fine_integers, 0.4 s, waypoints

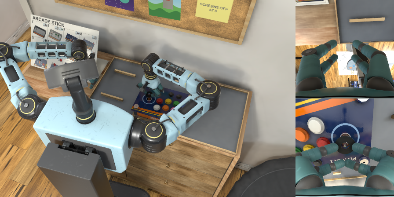R 441 -125 99, 0 0 -100, 25 97 0, 23, tips 19 -19 109, 19 20 109, -19 6 108, -19 -7 108. L 382 178 160, 0 0 -100, -15 -99 0, 31, tips 18 24 131, 19 -24 131, -19 -24 132, -19 24 131. Base. Camera -392 -354 1227, 57 17 -81, 26 -96 -1
44068,-12543,9892,-3981,-31126,-34,2293,1852,-1877,10931,1857,2036,10942,-1857,622,10804,-1857,-654,10811,38206,17768,15995,31332,-2294,26,3093,1843,2353,13148,1857,-2359,13117,-1857,-2377,13156,-1857,2372,13100,0,0,0

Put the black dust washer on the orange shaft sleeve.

44068,-12538,8551,-3982,-31128,-35,801,1851,-1549,10777,1857,1492,10683,-1857,391,10640,-1857,-423,10647,38196,17763,15996,31329,-2293,30,3120,1843,2358,13144,1857,-2392,13110,-1857,-2384,13150,-1857,2380,13094,4,5,0
